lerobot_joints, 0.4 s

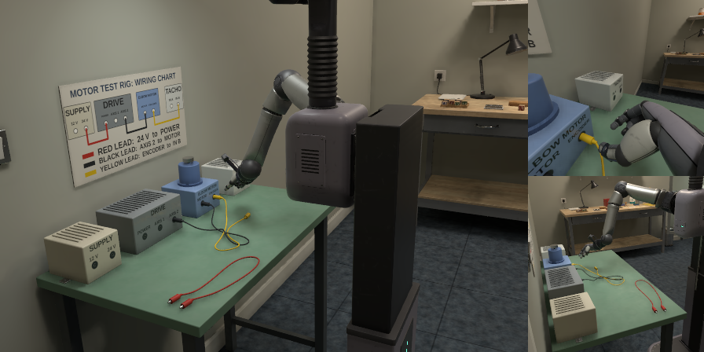R joints 116 37 5 101 25 54 35, 550 -382 97, 75 2 -67, 3 -100 0, 14, tips 12 21 104, 13 58 105, 5 37 62, -9 34 56. Torso joints 845. Base. Camera -355 1034 660, 45 -84 -30, -88 -47 -3
{"j1.pos": 116.0, "j2.pos": 36.9, "j3.pos": 5.1, "j4.pos": 100.9, "j5.pos": 25.2, "j6.pos": 53.7, "j7.pos": 34.6, "grip.pos": 18, "thumb_x.pos": 12.2, "thumb_y.pos": 20.5, "thumb_z.pos": 103.8, "index_x.pos": 13.1, "index_y.pos": 58.2, "index_z.pos": 105.1, "middle_x.pos": 5.1, "middle_y.pos": 36.8, "middle_z.pos": 62.4, "ring_x.pos": -8.6, "ring_y.pos": 34.0, "ring_z.pos": 55.6, "t1.pos": 844.7, "forward.pos": 0.0, "left.pos": 0.0, "turn_left.pos": 0.0}

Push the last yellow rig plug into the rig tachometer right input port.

{"j1.pos": 109.4, "j2.pos": 28.1, "j3.pos": 17.3, "j4.pos": 98.2, "j5.pos": 59.3, "j6.pos": 73.6, "j7.pos": 36.9, "grip.pos": 18, "thumb_x.pos": 12.3, "thumb_y.pos": 20.3, "thumb_z.pos": 103.8, "index_x.pos": 13.0, "index_y.pos": 58.5, "index_z.pos": 105.0, "middle_x.pos": 5.0, "middle_y.pos": 36.9, "middle_z.pos": 62.6, "ring_x.pos": -8.6, "ring_y.pos": 34.1, "ring_z.pos": 55.0, "t1.pos": 844.7, "forward.pos": 0.1, "left.pos": 0.0, "turn_left.pos": 0.0}
